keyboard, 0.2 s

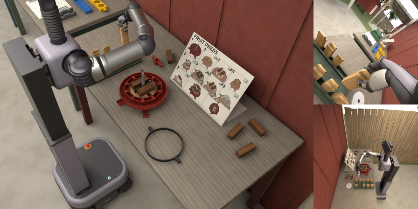R -178 1013 1384, 1 100 1, -62 0 78, 11, tips 13 28 104, 20 51 106, 5 52 105, -8 36 48. Base. Camera 1245, 0 77 64, 100 0 0

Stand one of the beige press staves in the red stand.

> d34 r17 s29 q2 x11
